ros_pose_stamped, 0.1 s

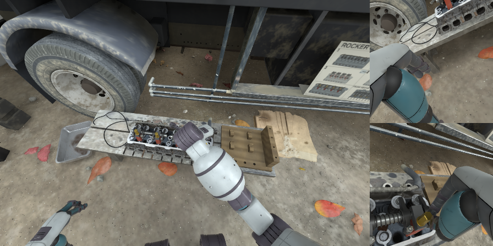R 593 -129 516, 0 -1 -100, 57 -82 1, 0, tips 16 57 148, 25 68 153, 9 56 79. L 282 423 493, 0 0 -100, -100 0 0, 119, tips 21 13 152, 30 -130 154, 6 -130 154. Base. Head -6 55. Camera 257 -8 1189, 57 -6 -82, -10 -100 0
right_pose: {position: {x: 0.5932, y: -0.1293, z: 0.5155}, orientation: {x: 0.954, y: 0.300, z: -0.001, w: 0.005}}
right_gripper: {position: 0.0000}
right_thumb: {thumb_x: 0.0163, thumb_y: 0.0566, thumb_z: 0.1475}
right_index: {index_x: 0.0251, index_y: 0.0676, index_z: 0.1525}
right_middle: {middle_x: 0.0088, middle_y: 0.0555, middle_z: 0.0793}
left_pose: {position: {x: 0.2820, y: 0.4230, z: 0.4933}, orientation: {x: -0.707, y: 0.707, z: 0.000, w: 0.000}}
left_gripper: {position: 0.1190}
left_thumb: {thumb_x: 0.0214, thumb_y: 0.0135, thumb_z: 0.1519}
left_index: {index_x: 0.0300, index_y: -0.1296, index_z: 0.1536}
left_middle: {middle_x: 0.0058, middle_y: -0.1301, middle_z: 0.1545}
base: {forward: 0.0000, left: 0.0000, turn_left: 0.000}
head: {pan: -0.100, tilt: 0.965}

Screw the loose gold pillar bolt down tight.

right_pose: {position: {x: 0.5940, y: -0.1253, z: 0.5162}, orientation: {x: 0.953, y: 0.303, z: -0.001, w: 0.003}}
right_gripper: {position: 0.0105}
right_thumb: {thumb_x: 0.0203, thumb_y: 0.0306, thumb_z: 0.1515}
right_index: {index_x: 0.0241, index_y: 0.0856, index_z: 0.1555}
right_middle: {middle_x: 0.0088, middle_y: 0.0545, middle_z: 0.0873}
left_pose: {position: {x: 0.2820, y: 0.4233, z: 0.4930}, orientation: {x: -0.707, y: 0.707, z: 0.000, w: 0.000}}
base: {forward: 0.0001, left: 0.0000, turn_left: 0.000}
